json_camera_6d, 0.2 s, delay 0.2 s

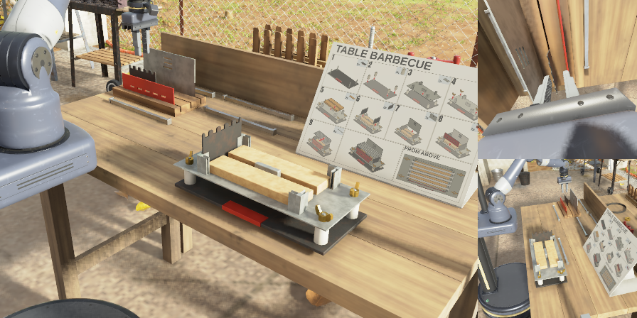R -304 -341 1605, -2 90 45, -55 36 -75, 26. Base. Camera 582, 2 -89 -45
{"arm": {"position": [-0.304, -0.341, 1.605], "rotation": [0.837, 0.255, -0.484, -0.547, 0.365, -0.754], "gripper": 0.026}, "base": [0.000, 0.000, 0.000]}

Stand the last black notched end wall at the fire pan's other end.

{"arm": {"position": [-0.316, -0.333, 1.645], "rotation": [0.780, 0.295, -0.552, -0.626, 0.343, -0.701], "gripper": 0.026}, "base": [0.000, 0.000, 0.000]}
